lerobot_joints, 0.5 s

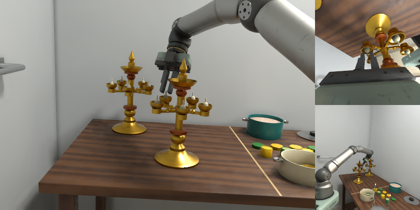R joints 15 54 -6 49 27 98 -132, 655 -99 212, -19 47 -87, -93 -37 0, 16. Torso joints 481. Base. Camera -4 566 376, 71 -67 -23, -68 -73 5
{"j1.pos": 14.8, "j2.pos": 53.6, "j3.pos": -5.7, "j4.pos": 49.1, "j5.pos": 27.2, "j6.pos": 97.7, "j7.pos": -131.9, "grip.pos": 14, "t1.pos": 480.9, "forward.pos": 0.0, "left.pos": 0.0, "turn_left.pos": 0.0}

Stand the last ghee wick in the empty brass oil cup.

{"j1.pos": 14.3, "j2.pos": 52.9, "j3.pos": -8.4, "j4.pos": 47.1, "j5.pos": 27.6, "j6.pos": 99.4, "j7.pos": -132.1, "grip.pos": 14, "t1.pos": 480.2, "forward.pos": 0.0, "left.pos": 0.0, "turn_left.pos": 0.0}
